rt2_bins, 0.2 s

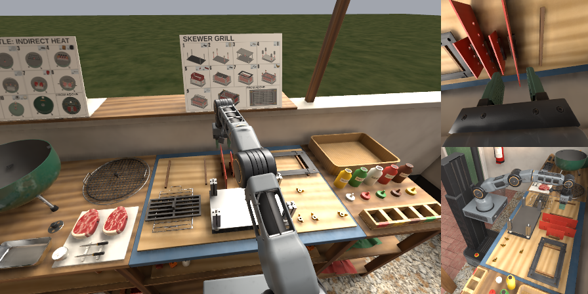R 677 86 201, -1 0 -100, -1 100 0, 44. Base. Camera 25 159 718, 77 -7 -63, -9 -100 0

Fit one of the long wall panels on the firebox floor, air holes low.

0 128 127 118 128 128 128 174 128 128 128
